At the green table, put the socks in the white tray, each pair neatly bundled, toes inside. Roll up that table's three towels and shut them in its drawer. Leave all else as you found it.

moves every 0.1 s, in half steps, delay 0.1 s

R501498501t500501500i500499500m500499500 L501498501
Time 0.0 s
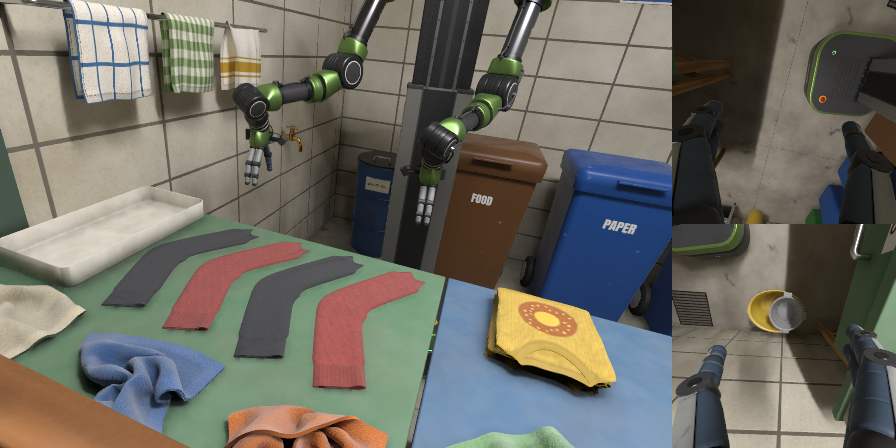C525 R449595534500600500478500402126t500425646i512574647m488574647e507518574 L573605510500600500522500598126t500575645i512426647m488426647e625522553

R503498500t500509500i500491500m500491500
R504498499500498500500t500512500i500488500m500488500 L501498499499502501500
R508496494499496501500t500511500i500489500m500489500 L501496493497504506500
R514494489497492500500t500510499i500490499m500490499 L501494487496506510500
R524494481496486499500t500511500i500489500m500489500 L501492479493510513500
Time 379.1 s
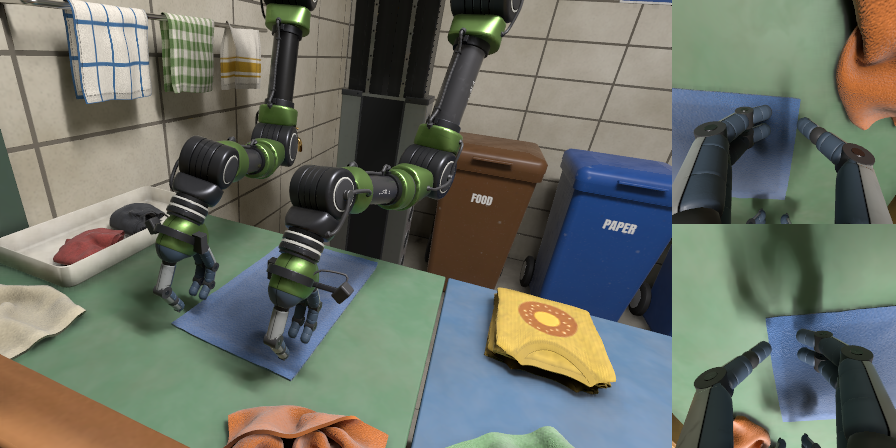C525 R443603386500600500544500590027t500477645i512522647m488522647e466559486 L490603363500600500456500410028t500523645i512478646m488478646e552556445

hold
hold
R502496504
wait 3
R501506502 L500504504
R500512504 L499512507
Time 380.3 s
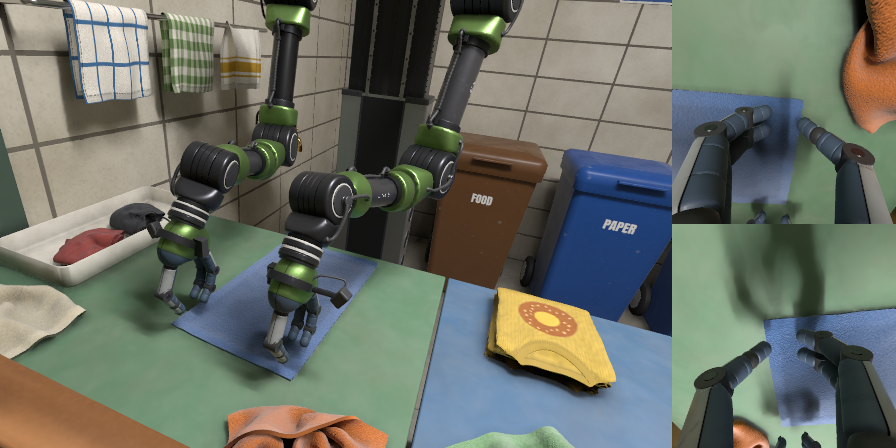C525 R443607387500600500544500590027t500477645i512522647m488522647e466559488 L490607364500600500456500410028t500523645i512478646m488478646e553557446

R500534504 L501534502
R501526502 L501526502
R501516502 L501516502
hold
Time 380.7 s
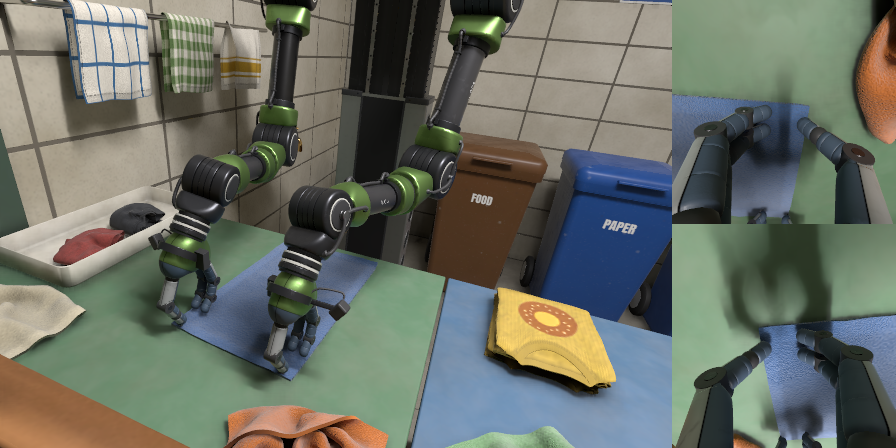C525 R443612387500600500544500590027t500477645i512522647m488522647e466559488 L490613364500600500456500410028t500523645i512478646m488478646e553557447

Lt500497499i500502500m500501500
Rm500499500 L501502502t500493498i500505499m500505499
Lt500489497i500508498m500508498
hold
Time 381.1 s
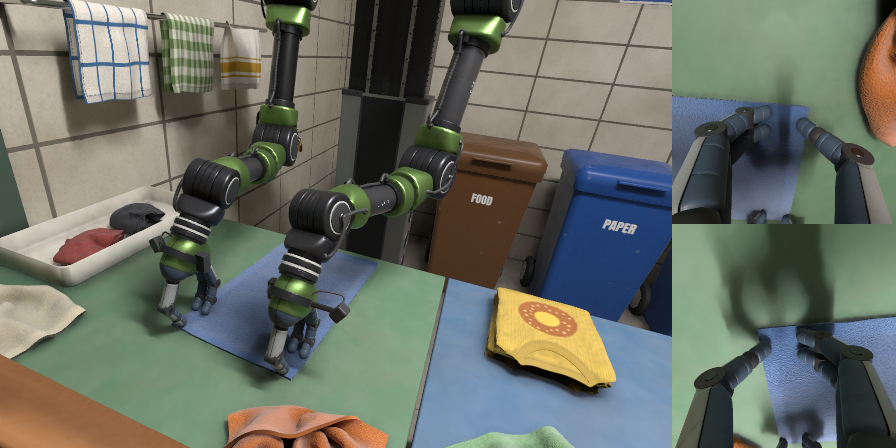C525 R443613387500600500544500590027t500477645i512522647m488522647e466559488 L490613364500600500456500410021t500519644i512481646m488480646e553557447

R501500502 Lt500495499i500505499
Lt500497500i500504500m500503500
Rt500505500i500494500m500495500 Lt500497500i500504500m500504500
Lt500496499i500504499
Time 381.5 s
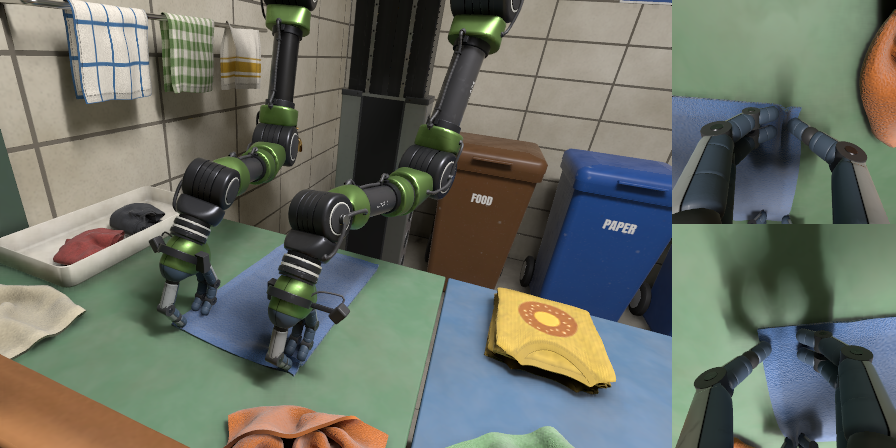C525 R443613387500600500544500590027t500477645i512522647m488521647e467559488 L490613364500600500456500410008t500512643i512487645m488486644e553557447

Rt500505500m500495500 Lt500496499i500504499m500505499
Rt500505500i500494500m500495500 Lt500496499i500504499
Rt500505500i500495500m500495500
Rt500505500i500494500m500495500 Lt500497499i500504499m500503499
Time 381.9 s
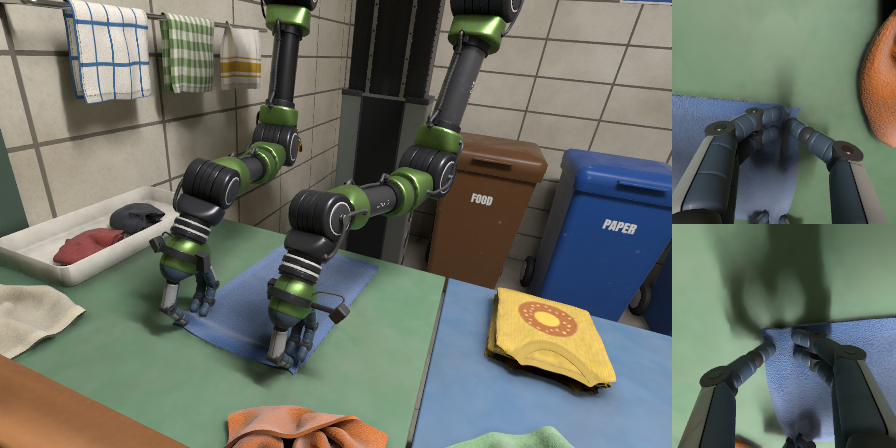C525 R443613387500600500544500590014t500484645i512515647m488515647e467559488 L490613364500600500456500410002t500509642i512490644m488490644e553557447

Rt500505500i500494500m500495500 Lt500497499m500503500
Rt500505500i500494500m500495500
Rt500505500i500494500m500495500
Rt500505500i500494500m500495500 Lt500496499i500504500m500503499
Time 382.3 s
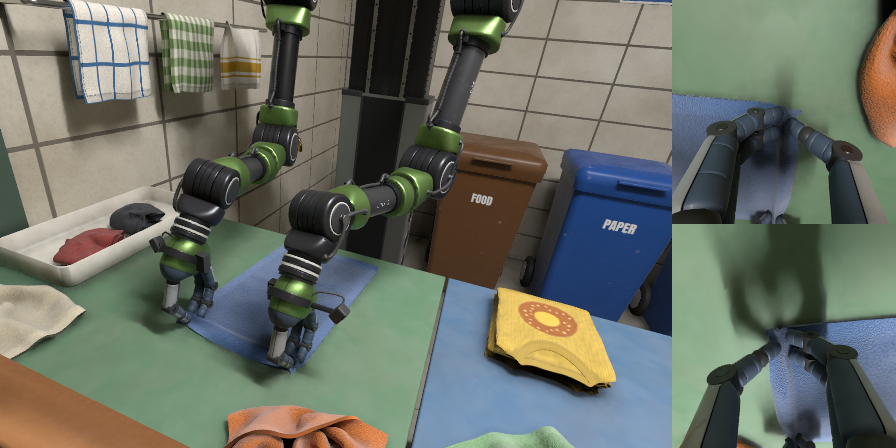C525 R443613387500600500544500590003t500489646i512509647m488510647e467559488 L490613364500600500456500410001t500509642i512491644m488490645e553557447

Rt500506500i500493500m500494500
Rt500502499i500492499m500494499 Li500504499m500504499
Ri500497498m500492499 Lt500495498
Rt500504498i500495497m500494498
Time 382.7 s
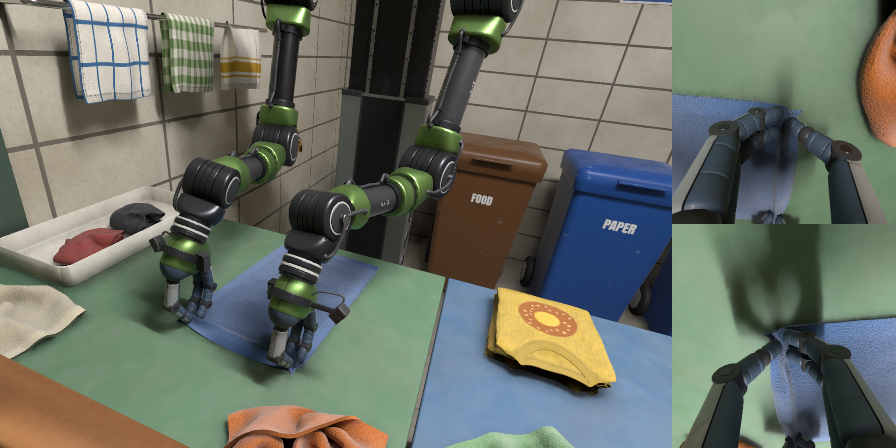C525 R443613387500600500544500590001t500489647i512507649m488508648e467559488 L490613364500600500456500410001t500509643i512491645m488491645e553557447

Rt500510497i500492497 Li500504499m500504499
Rt500514495i500489496m500492496
Rt500516494i500487495m500490495
Rt500515493 Lt500494498
Rm500489495
hold
Lm500505499
Li500505498
Lm500505498
hold
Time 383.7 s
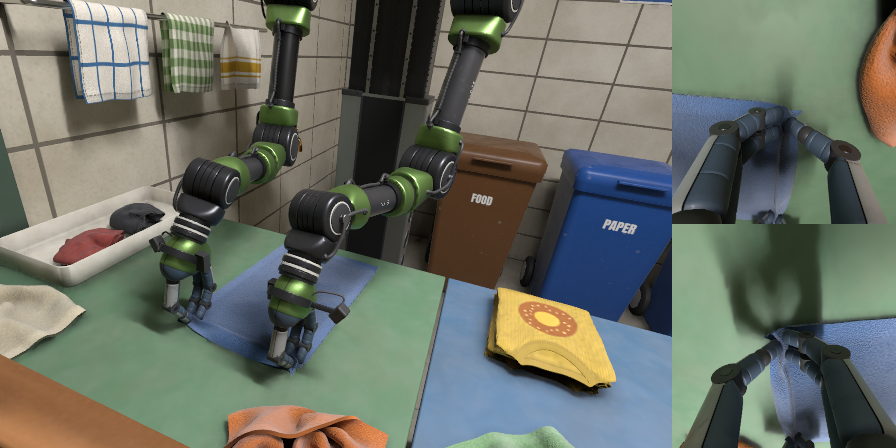C525 R443613387500600500544500590000t500490647i512507648m488507648e467559488 L490613364500600500456500410000t500509643i512491645m488491645e553557447

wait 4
R501496502 L501494502
R501486502 L501486502
R501466502496502502500 L503464501496498502500
R501440502495502503500 L503440501495496503500
R501410502491502505500 L505410502491492505500
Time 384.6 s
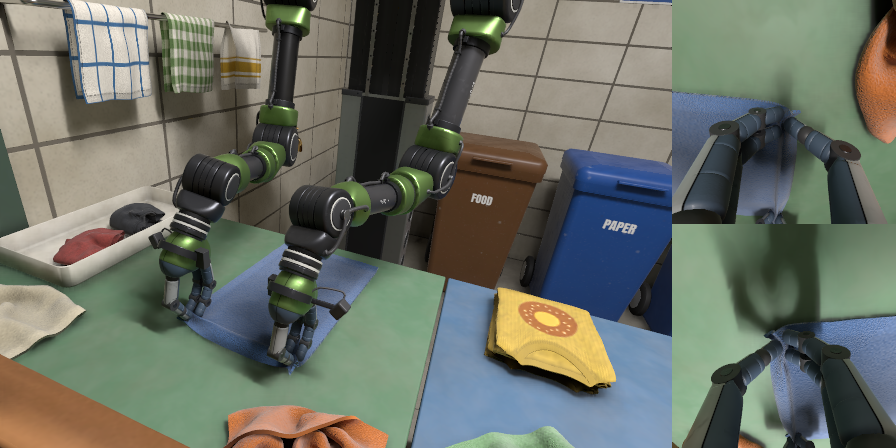C525 R443609387499600499545501589000t500490647i512507648m488507648e467560489 L490609364499600499457498410000t500509643i512492645m488491645e554557447

R502386499489502506500 L505388502488492504500
R503372496488502506500 L508372503487490505500
R504364491486502507500 L509364500485490506500
R505362488486502507500 L511362499485488506500
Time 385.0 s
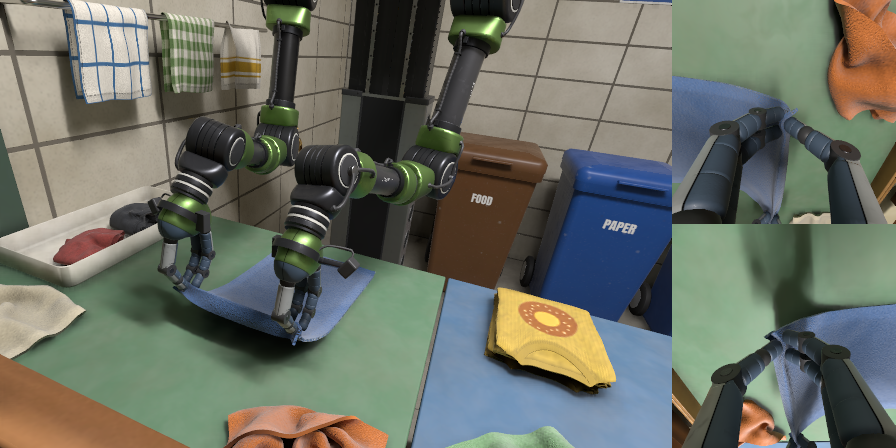C525 R443590386496600492546509589000t500490647i512507648m488507648e467559488 L491590364496600492461491408000t500509643i512492645m488491645e554558448

R506362486486500507500 L512362498485490506500
R506362486486500507500 L511362499485490506500
R505362484484502508500 L510362497483490506500
R503362485484502508500 L509362495483490506500
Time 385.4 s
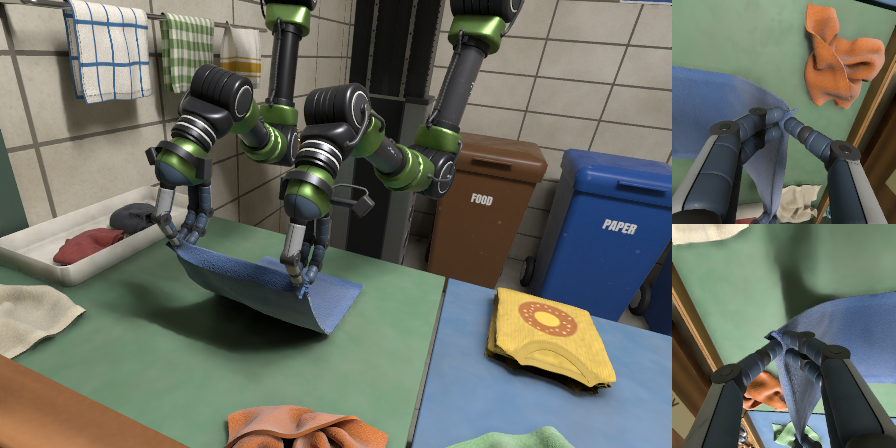C525 R444567383492598484545518587000t500490647i512507648m488507648e467558483 L492568363494598482467481407000t500509643i512492645m488491645e552557447

R505362484484502508500 L509362491485492506500
R504362482486502507500 L507362487484492504500
R503364480486502507500 L505362484484492504500
R501366479486502507500 L503366480484494504500
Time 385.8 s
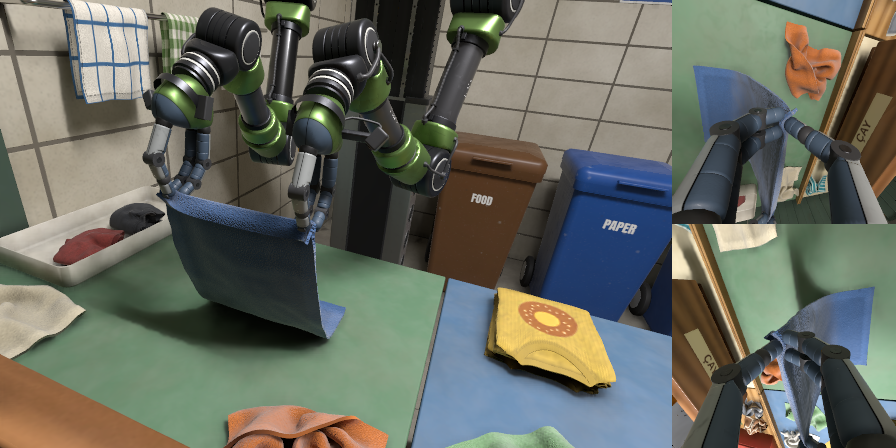C525 R444545380487596475545528585000t500490647i512506648m488507647e467554473 L493546361492596473472472408000t500509643i512492645m488492645e546553441

R502370479486502507500 L502370479484494504500
R502384481488502506500 L502386479487494505500
R501404484489502506500 L502404481490496503500
R501432488 L502432486492498502500
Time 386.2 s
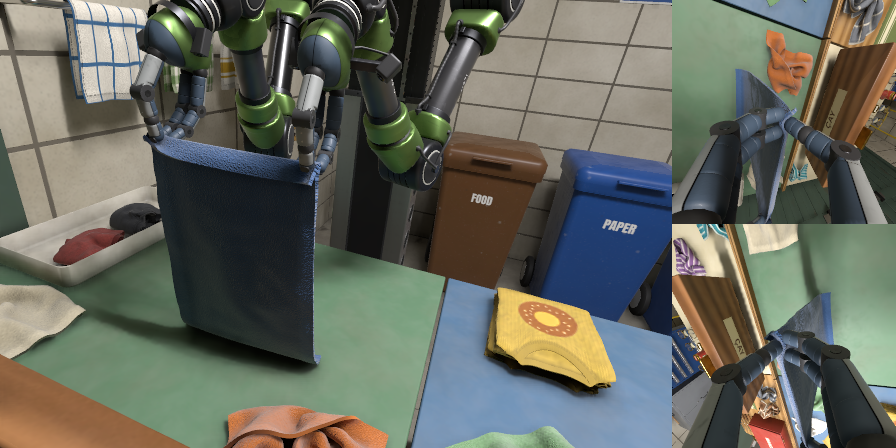C525 R444526376483594469545535582000t500490647i512506648m488507647e466548461 L493527357491593466476464410000t500509643i512492645m488492645e539547433

R501456493 L501456493
R501476497498500501500 L501476497
hold
hold
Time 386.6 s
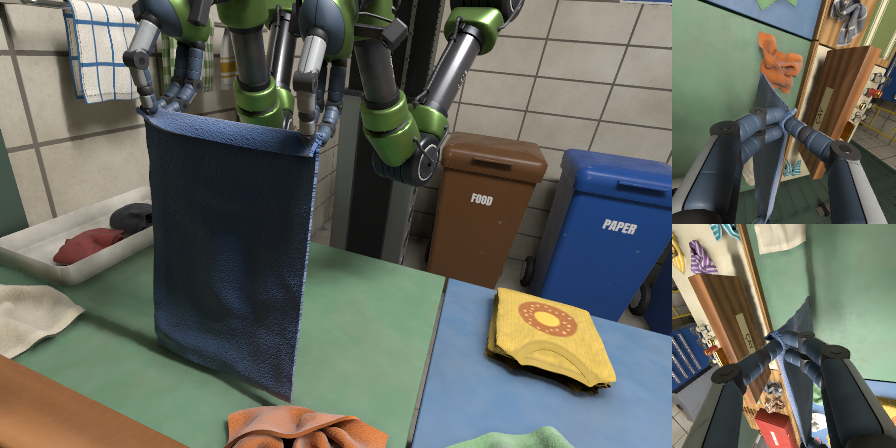C525 R444521375483593467545537581000t500490647i512506648m488507647e466545458 L493521356490593464476462410000t500509643i512492645m488492645e537545430

hold
hold
hold
hold
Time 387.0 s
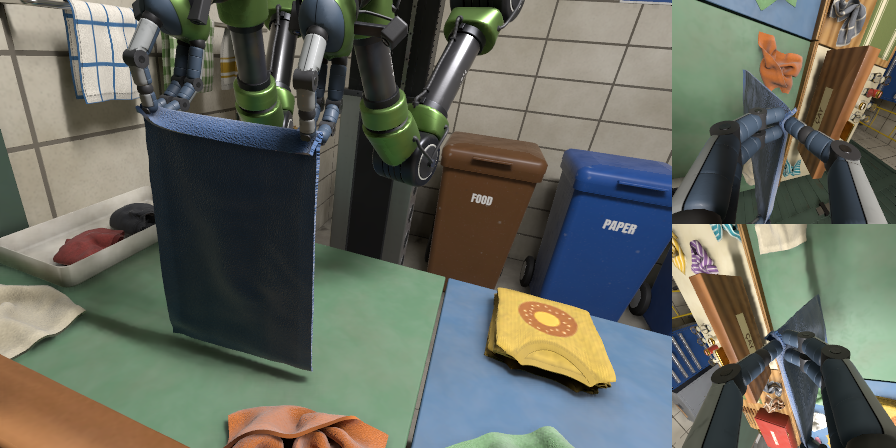C525 R444521375483593467545537581000t500490647i512506648m488507647e466545458 L493521356490593464476462410000t500509643i512492645m488492645e537545430

hold
L502498504
hold
hold
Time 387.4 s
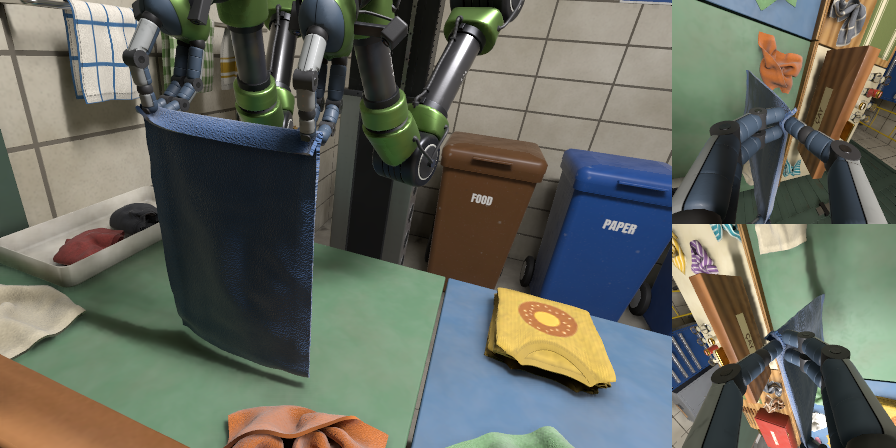C525 R444521375483593467545537581000t500490647i512506648m488507647e466545458 L493521356490593464476462410000t500509643i512492645m488492645e537545430

hold
hold
hold
hold
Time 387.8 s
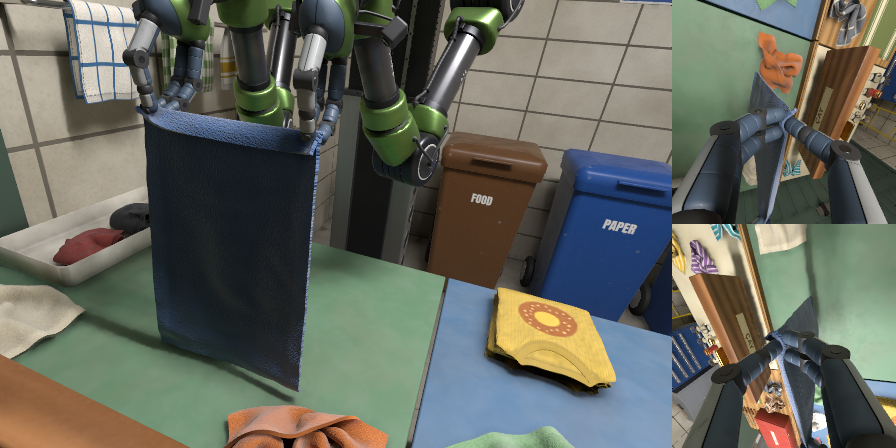C525 R444521375483593467545537581000t500490647i512506648m488507647e466545458 L493521356490593464476462410000t500509643i512492645m488492645e537545430

hold
hold
hold
hold
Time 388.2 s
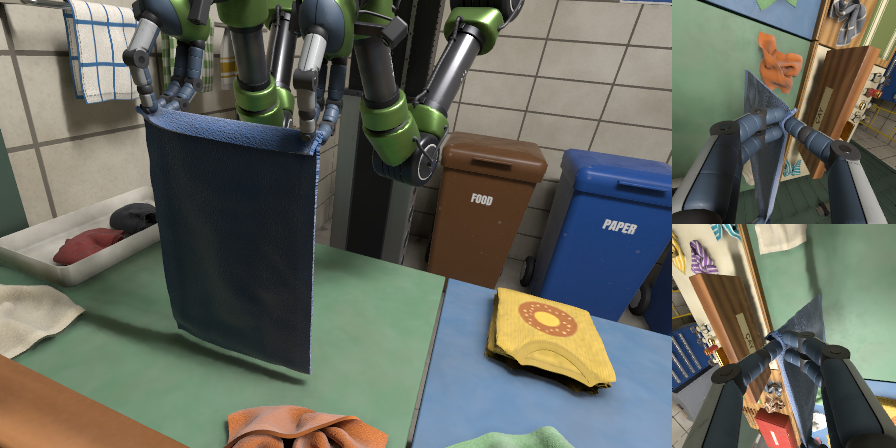C525 R444521375483593467545537581000t500490647i512506648m488507647e466545458 L493521356490593464476462410000t500509643i512492645m488492645e537545430

hold
hold
hold
hold
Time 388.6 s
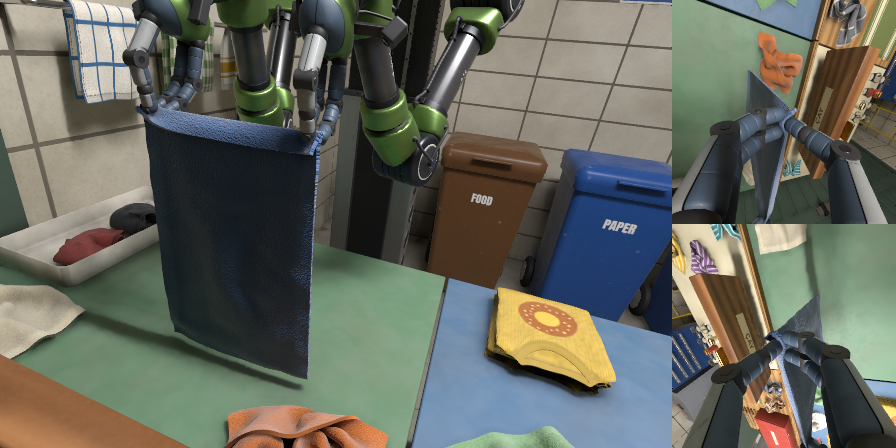C525 R444521375483593467545537581000t500490647i512506648m488507647e466545458 L493521356490593464476462410000t500509643i512492645m488492645e537545430

hold
hold
hold
hold
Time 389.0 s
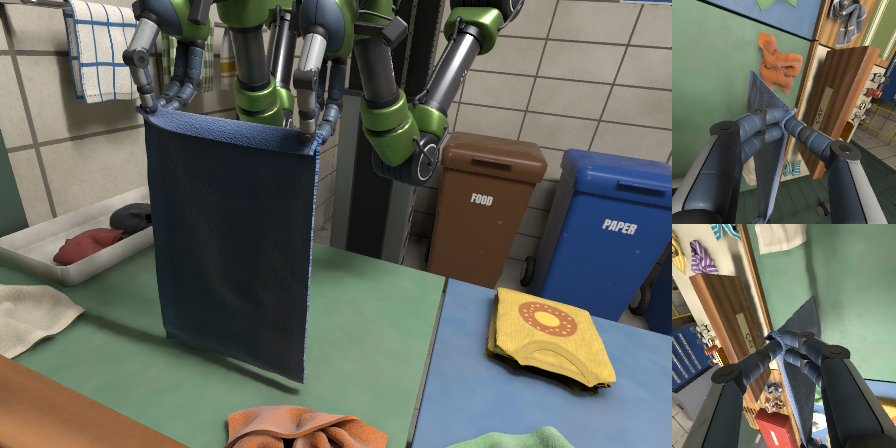C525 R444521375483593467545537581000t500490647i512506648m488507647e466545458 L493521356490593464476462410000t500509643i512492645m488492645e537545430

hold
hold
hold
hold
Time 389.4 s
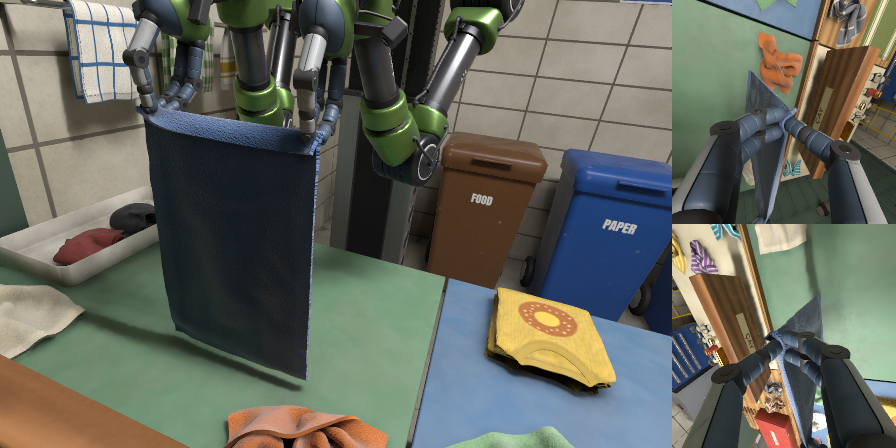C525 R444521375483593467545537581000t500490647i512506648m488507647e466545458 L493521356490593464476462410000t500509643i512492645m488492645e537545430

hold
hold
hold
hold
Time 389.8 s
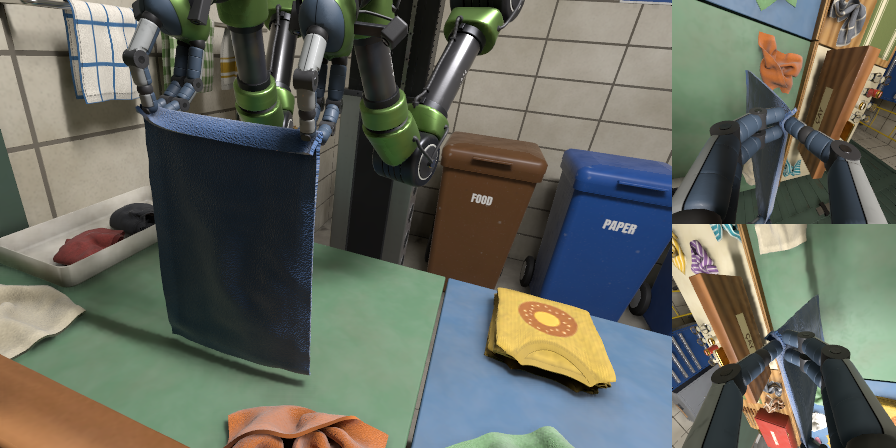C525 R444521375483593467545537581000t500490647i512506648m488507647e466545458 L493521356490593464476462410000t500509643i512492645m488492645e537545430

hold
R501500506 L503500505
R503504510 L506504511
R508510520 L510510520502498499500
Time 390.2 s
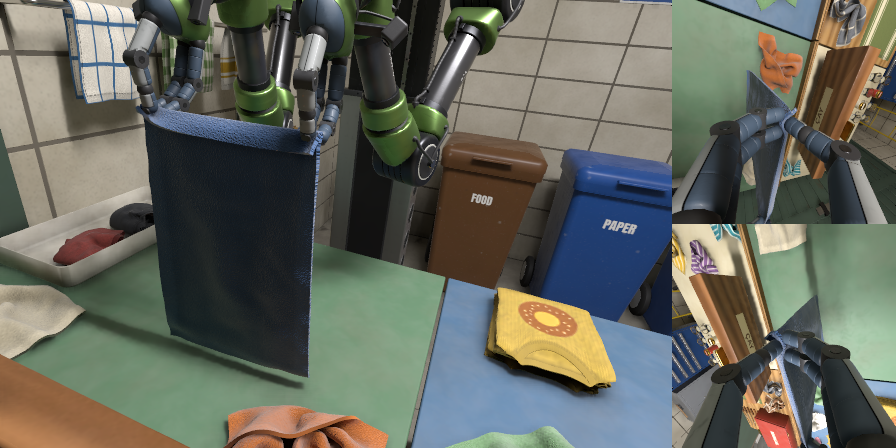C525 R444521375483593467545537581000t500490647i512506648m488507647e466546458 L493521356490593464476462410000t500509643i512492645m488492645e537545431

R513518534502500499500 L515518533
R519530551505500497500 L521530550506500499500
R525544566507500496500 L525544566508500498500
R532558580509498495500 L532558580510502497500
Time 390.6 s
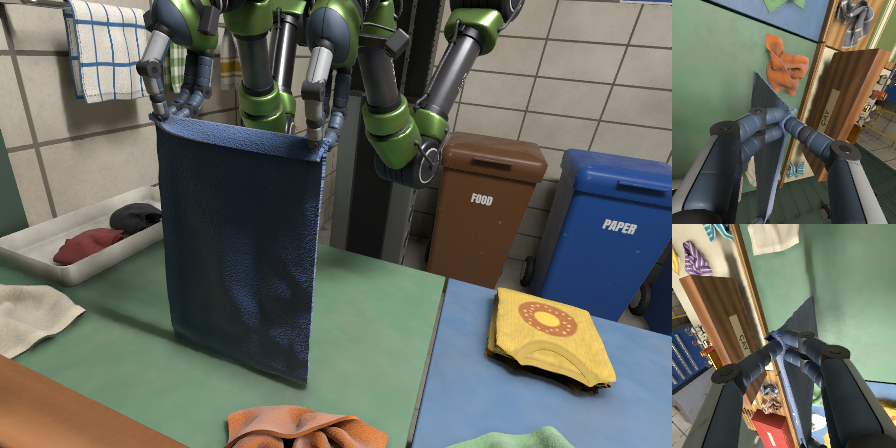C525 R447525382484594469545535582000t500490647i512506648m488507647e468549464 L496526363491594466476465409000t500509643i512492645m488492645e540549435

R536570592511498494500 L538570591512502496500
R539578597512496494500 L541578596513504495500
R538582600514494493500 L540582599516506496500
R539586597515494494500 L539586597516506496500
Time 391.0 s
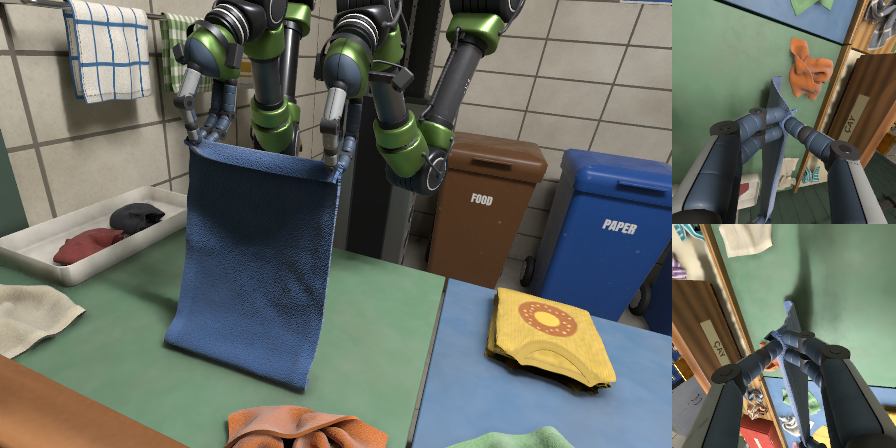C525 R453537397487596474545529585000t500490647i512506648m488507647e470557479 L502538377492596472474471408000t500509643i512492645m488492645e550556447

R538588595515494494500 L538588595516506496500
R537590593514494493500 L537590593513506495500
R537592593514492493500 L537592593513508495500
R536594592512492494500 L538594591513508495500
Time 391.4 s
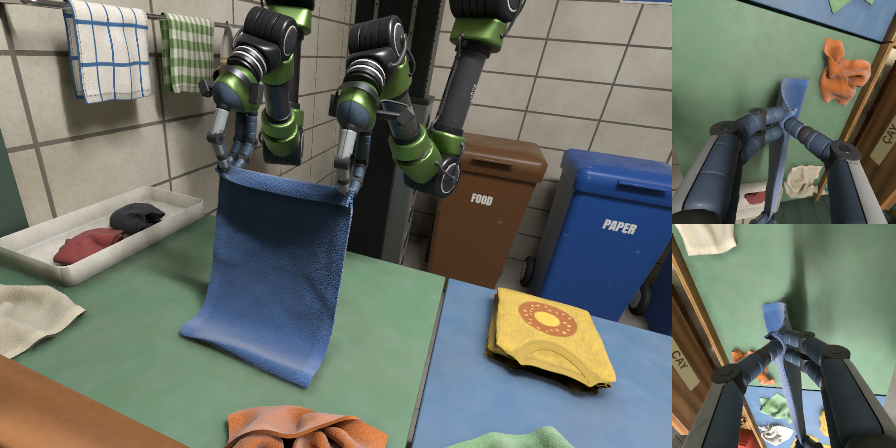C525 R459552412491598482542520588000t500490646i512507648m488507647e471562499 L508553393494598480470479407000t500509643i512492645m488492645e563561461

R535596590512492494500 L537596589515508494500
R534598588512492494500 L536598587513508495500
R534598588513494495500 L533598586513506495500t500494498
R533600586513494495500 L535600585513506495500
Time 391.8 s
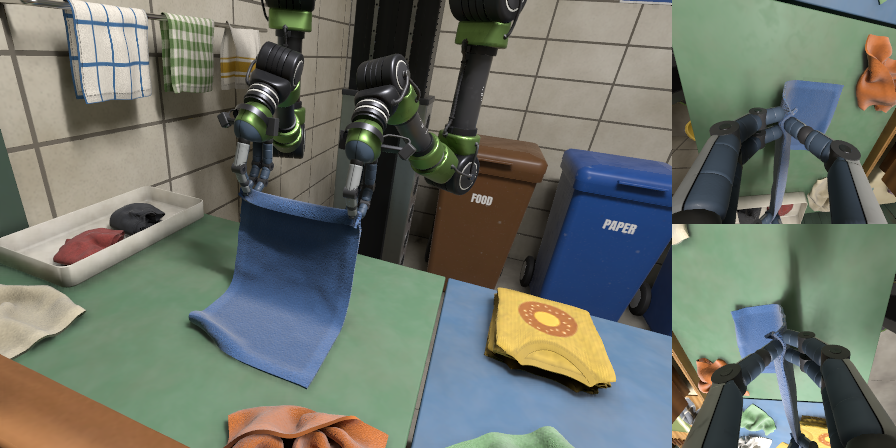C525 R464568426495599488539513591000t500490646i512507648m488507647e470562521 L513568407496599488465487407000t500508643i512492645m488492645e579562475

R533600586513496495500 L535600585513504495500
R533602586512496494500 L535602585513504495500
R533600586512498494500 L535602585513502495500i500505498
R532602585514500493500 L534602584515500494500
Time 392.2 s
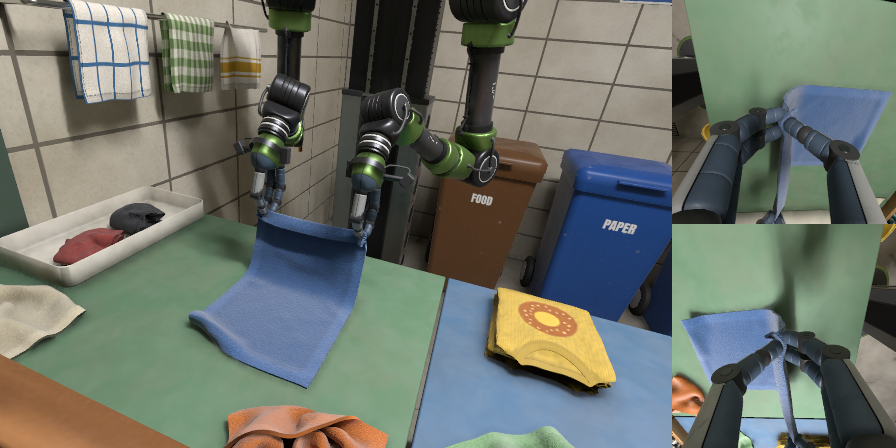C525 R470585440498600496537505593000t500490646i512507648m488507647e467558540 L519585421498600495463495407000t500508643i512492645m488491645e594559484

R532598580513500495500 L532598580513500495500
R530594575513500495500 L530592575513500495500m500505498
R526584568512500496500 L528584567512500496500
R521568554509500495500 L523568553510500497500
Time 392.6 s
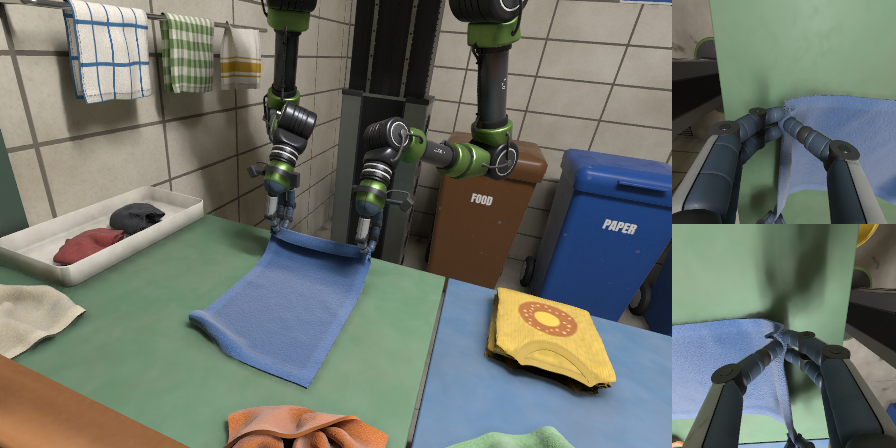C525 R475600452501600503537497593000t500491646i512507648m488507648e462553550 L524600433501600502463503407000t500508643i512492645m488491645e606555487

R515552542507500496500 L517554541508500498500
R512534528 L512534528
R506522517504500498500 L506522517504500498500
hold
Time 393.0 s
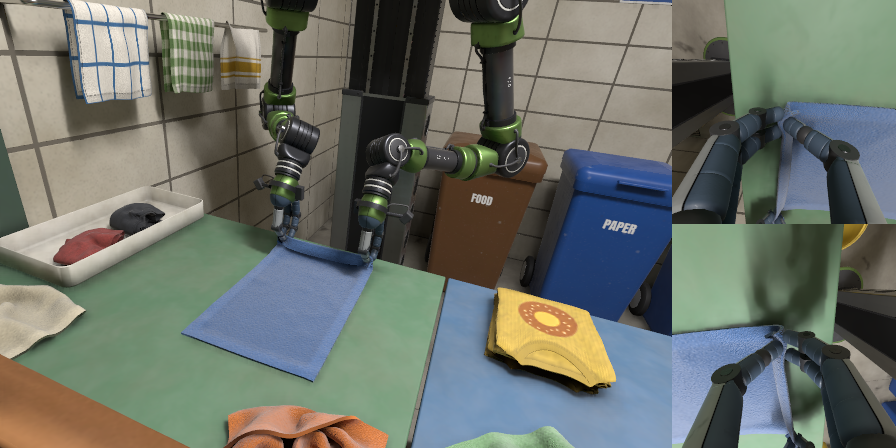C525 R477607458502600506537494593000t500491646i512507648m488507648e458551554 L526607439502600506463506407000t500508643i512492645m488491645e610553487

R502504504
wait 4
R500500500
L500500500
hold
hold
R499500498502500499500 L500500500502500499500
R499502498504500498500 L499500498504500498500
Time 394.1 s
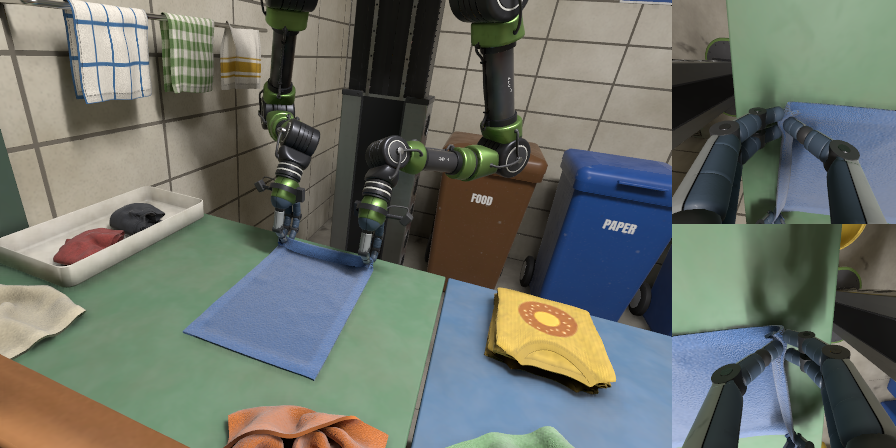C525 R477608458503600506537493593000t500491646i512507648m488507648e459551554 L526608439503600506463507407000t500508643i512492645m488491645e610554487

R499504498511500494500 L499502498512500496500
R498504496517500494500 L498504496517500494500
R497506495527500491500 L499508494526500489500
R495508491534500487500 L495508491532500488500t500494498
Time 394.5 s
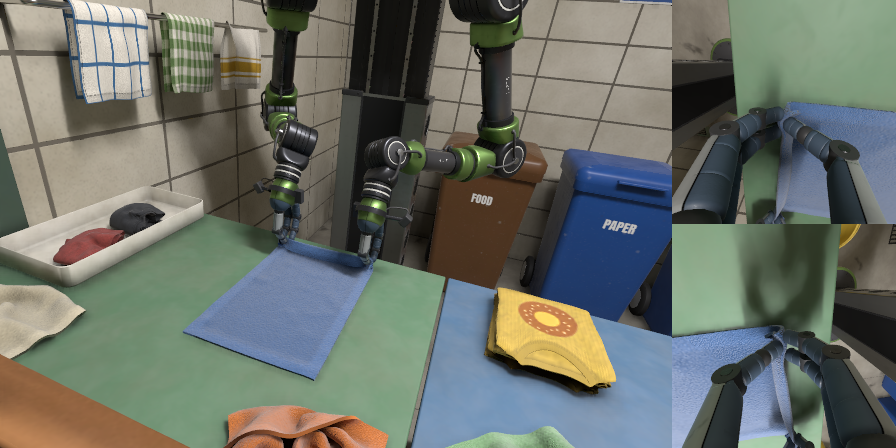C525 R477608458505599513537486592000t500491646i512507648m488507648e463554550 L526609439505599513463514408000t500508643i512492645m488491645e605555488

R496508488537500485500 L496508488537500485500
R495508487541500483500 L495506487541500483500i500506498
R495506487543500482500 L495506487543500482500m500506498
R494506485544500482500 L494506485544500482500
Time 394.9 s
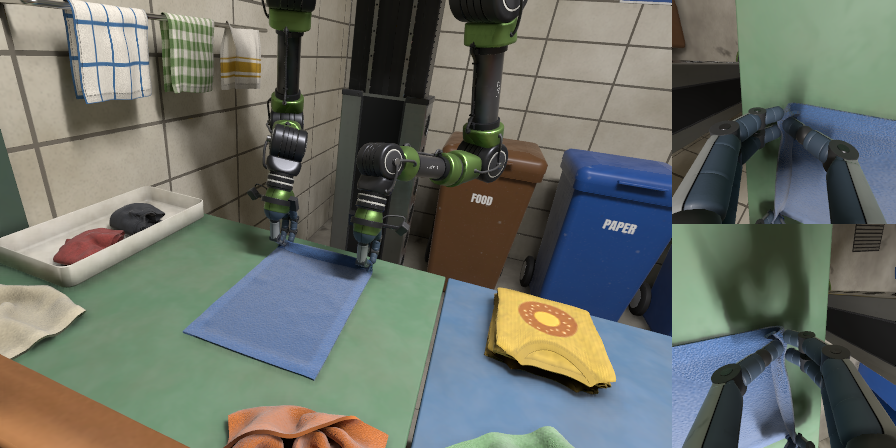C525 R477610457513594533535465587000t500491646i512507649m488507648e469559538 L526610437513594533466535413000t500507643i512491646m488491646e592560485

R494504483544500482500 L494506483545500483500
R494504483544498482500 L494504483545500483500i500507497
R493502481543498482500 L493504481544500484500m500507497
R492502480541500483500 L492502480541500483500
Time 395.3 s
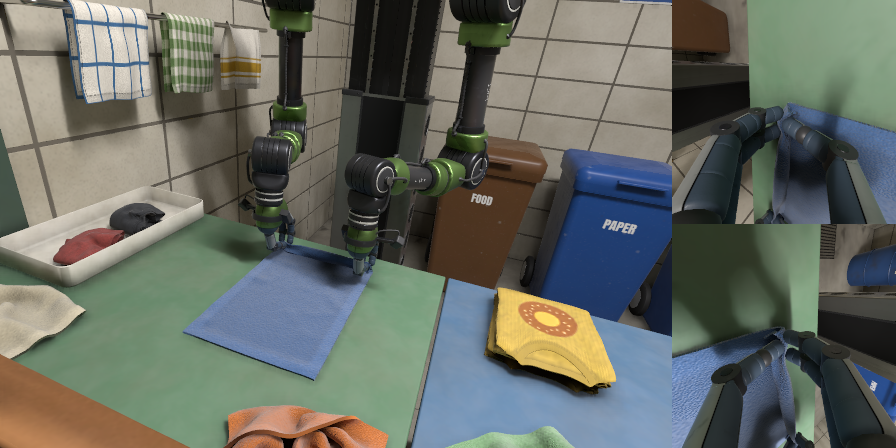C525 R476610455522581555530441575000t500491646i512507649m488508648e471562521 L525611435522581555470559425000t500507643i512491646m488490646e579562476

R491498478536500486500 L491500478536500486500
R489496474532500488500 L489496474531500486500
R488496472525500492500 L490496472526500489500
R487498471521500493500 L489496470520500492500
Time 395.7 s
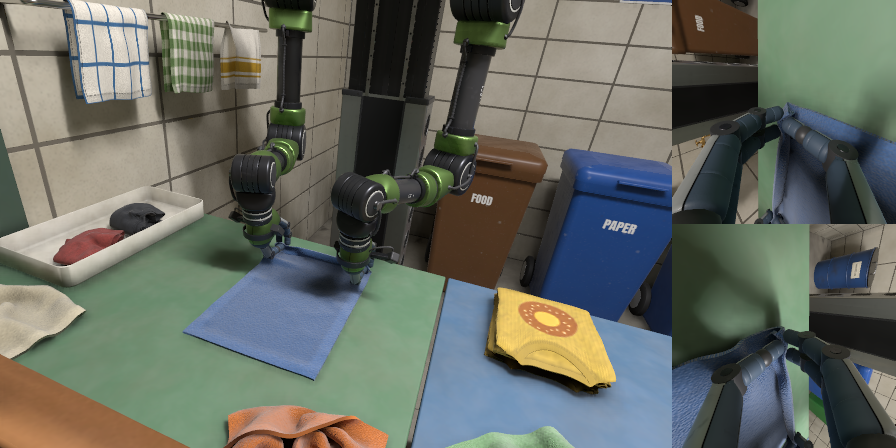C525 R474610451528566570524425561000t500492646i512507649m488508648e470562508 L523611432528566570476575439000t500507643i512491646m488490646e569562466

R488500472515500494500 L490500472515500494500
R490502476511500494500 L490502476510500497500
R494504483 L494504483505502497500
R497504490
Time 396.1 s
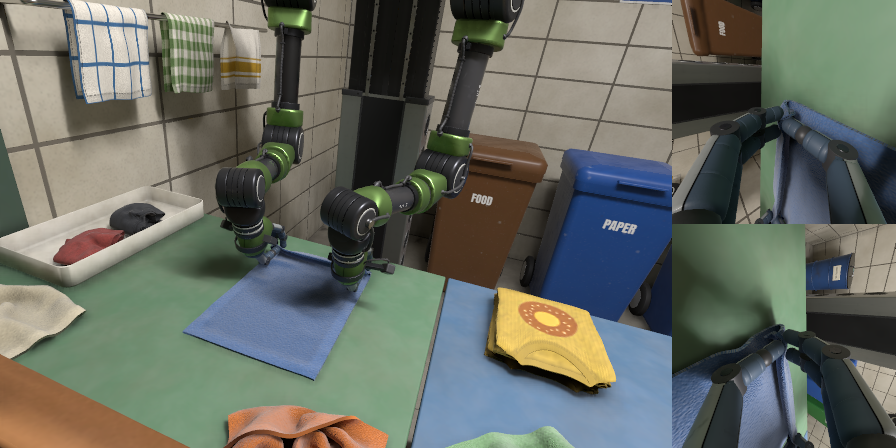C525 R473610447530558575521419554000t500492645i512508649m488508648e469562500 L521610427530559575478581446000t500506643i512491646m488490646e564561460

L498502496502500499500
R500500500 L500500500
hold
hold
